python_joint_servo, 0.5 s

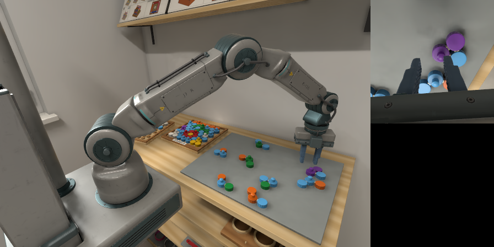R joints 38 57 8 69 -8 55 -53, 600 -353 69, 0 1 -100, 41 -91 -1, 32. Torso joints 540. Base. Camera -123 -471 524, 63 66 -41, 69 -72 -9
arm.servo_j([0.660, 1.001, 0.143, 1.196, -0.137, 0.957, -0.923])
arm.gripper.move(0.032)
torso.move(0.540)
base.move(0.000, 0.000, 0.000)

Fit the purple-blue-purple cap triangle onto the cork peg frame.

arm.servo_j([0.671, 1.047, 0.140, 1.140, -0.140, 0.963, -0.940])
